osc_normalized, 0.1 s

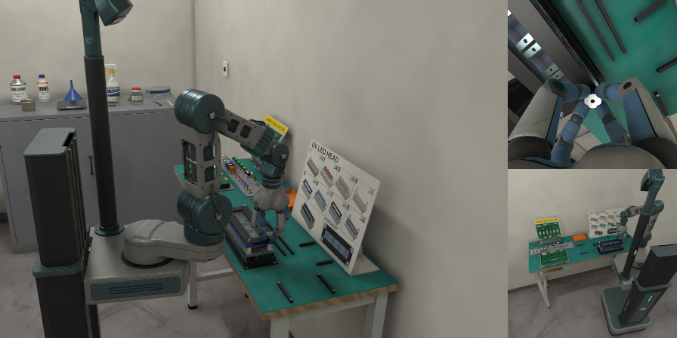R 419 36 98, 0 0 -100, 33 -95 0, 17, tips 0 -18 157, 19 0 156, 0 19 157, -18 0 157. Base. Camera 92 -1200 792, 20 91 -36, 98 -20 3

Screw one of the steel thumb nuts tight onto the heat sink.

[0.000, 0.003, 0.000, 0.001, 0.002, -0.339, 0.97, 0.000, 0.000, 0.000, 0.000, 0.000, 0.000, 0.000, 0.000, 0.000, 0.000, 0.000, 0.000, 0.000, 0.000, 0.000]
